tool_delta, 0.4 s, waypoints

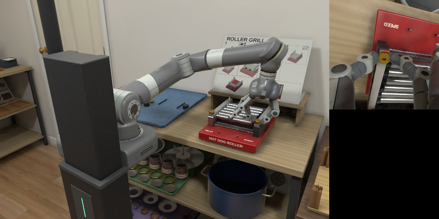R 355 504 1049, -10 99 5, -90 -11 42, 17, tips 0 -22 175, 30 103 173, 0 19 178, -30 94 176. Base. Camera 620, -2 39 92, 100 5 0

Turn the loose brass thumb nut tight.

R500500500500498517485t500527488i500505497m500460478r500500500 B500500499
